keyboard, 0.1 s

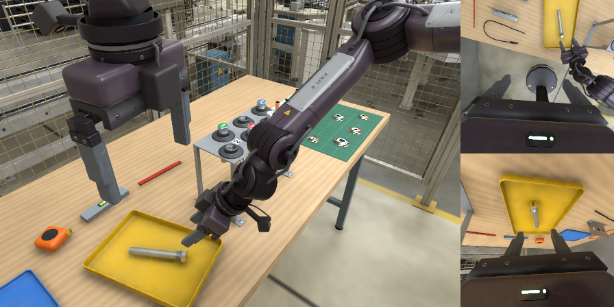R -93 532 457, -63 77 11, -18 0 -98, 56. L -94 206 280, 0 100 0, 49 0 87, 110. Camera 663, -1 58 81, 100 2 0

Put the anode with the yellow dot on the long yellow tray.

esc
